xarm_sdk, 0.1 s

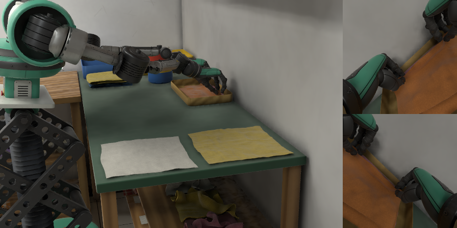R 744 13 37, 41 -2 -91, 91 9 41, 3, tips 15 39 123, 22 50 126, 4 62 125, -12 51 122, -28 52 109. L 771 176 38, 41 -11 -91, -84 35 -42, 0, tips 15 -34 123, 21 -47 125, 4 -51 124, -12 -47 122, -28 -49 109. Base. Camera -88 -1597 533, 34 89 -31, 93 -37 -4
right.set_servo_cartesian([743.6, 13.2, 37.0, 156.0, 3.3, 94.2])
right.set_gripper_position(23)
right.move_thumb(14.9, 38.6, 123.5)
right.move_index(21.7, 50.3, 125.5)
right.move_middle(4.3, 62.1, 124.6)
right.move_ring(-12.1, 51.0, 121.8)
right.move_little(-28.0, 52.4, 109.2)
left.set_servo_cartesian([771.0, 176.2, 37.7, -155.2, 3.2, -111.2])
left.set_gripper_position(1)
left.move_thumb(15.3, -34.3, 123.1)
left.move_index(20.7, -47.4, 124.6)
left.move_middle(4.0, -51.3, 123.8)
left.move_ring(-12.2, -47.1, 122.0)
left.move_little(-27.8, -48.7, 109.3)
base.move(0.0, 0.0, 0.0)

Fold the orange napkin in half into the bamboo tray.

right.set_servo_cartesian([740.8, 13.7, 36.5, 155.7, 3.2, 95.0])
right.set_gripper_position(0)
right.move_thumb(15.9, 45.5, 121.4)
right.move_index(20.5, 43.1, 123.2)
right.move_middle(4.2, 62.7, 124.6)
right.move_ring(-12.1, 50.9, 121.8)
right.move_little(-27.8, 53.2, 109.2)
left.set_servo_cartesian([765.9, 177.1, 37.4, -155.2, 3.2, -110.2])
left.set_gripper_position(0)
left.move_thumb(16.3, -40.2, 121.4)
left.move_index(20.1, -41.6, 122.3)
left.move_middle(4.0, -51.1, 123.7)
left.move_ring(-12.2, -47.8, 122.0)
left.move_little(-27.7, -49.3, 109.3)
